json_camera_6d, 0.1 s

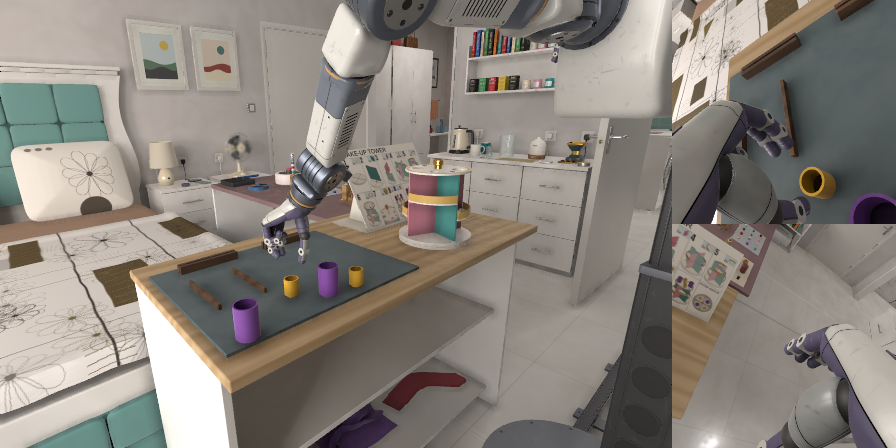R 725 -512 1146, 3 96 29, -51 -24 82, 96, tips 15 -12 123, 21 106 124, 4 106 125, -13 107 122, -28 104 102. L -98 65 815, 2 96 29, 81 15 -56, 48, tips 15 -15 124, 23 -78 125, 6 -79 125, -10 -40 66, -22 -39 59. Base. Camera 403, -3 -96 -29
{"right": {"position": [0.725, -0.512, 1.146], "rotation": [-0.857, 0.170, -0.486, -0.514, -0.236, 0.824], "gripper": 0.096, "thumb": [0.015, -0.012, 0.123], "index": [0.021, 0.106, 0.124], "middle": [0.004, 0.106, 0.125], "ring": [-0.013, 0.107, 0.122], "little": [-0.028, 0.104, 0.102]}, "left": {"position": [-0.098, 0.065, 0.815], "rotation": [0.580, -0.247, 0.776, 0.814, 0.147, -0.562], "gripper": 0.048, "thumb": [0.015, -0.015, 0.124], "index": [0.023, -0.078, 0.125], "middle": [0.006, -0.079, 0.125], "ring": [-0.010, -0.040, 0.066], "little": [-0.022, -0.039, 0.059]}, "base": [0.000, 0.000, 0.000]}

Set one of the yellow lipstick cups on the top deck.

{"right": {"position": [0.725, -0.512, 1.147], "rotation": [-0.857, 0.170, -0.487, -0.515, -0.235, 0.824], "gripper": 0.096, "thumb": [0.015, -0.012, 0.123], "index": [0.021, 0.106, 0.124], "middle": [0.004, 0.106, 0.125], "ring": [-0.013, 0.107, 0.122], "little": [-0.028, 0.104, 0.102]}, "left": {"position": [-0.100, 0.078, 0.817], "rotation": [0.490, -0.265, 0.830, 0.871, 0.121, -0.476], "gripper": 0.048, "thumb": [0.015, -0.015, 0.124], "index": [0.023, -0.078, 0.125], "middle": [0.006, -0.079, 0.125], "ring": [-0.010, -0.040, 0.066], "little": [-0.021, -0.039, 0.059]}, "base": [0.000, 0.000, 0.000]}
